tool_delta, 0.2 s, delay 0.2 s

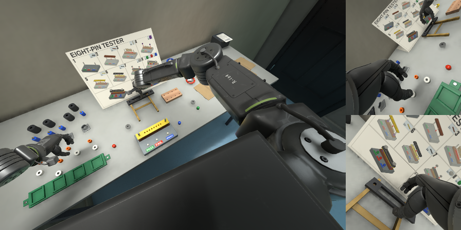R -195 570 490, 0 100 0, -56 0 83, 45, tips 13 11 104, 20 68 106, 5 68 105, -8 34 55, -18 33 50. L -415 497 143, 0 100 0, 21 0 -98, 30, tips 13 -18 105, 20 -61 106, 6 -60 106, -8 -33 55, -18 -33 50. Base. Camera 1433, 0 86 51, 100 0 0

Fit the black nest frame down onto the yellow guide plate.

R500503512500500500499t500500500i500500500m500500500r500500500l500500499 L500500500500500500501t500500500i500499500m500500500r500500500l501500500 B500500500
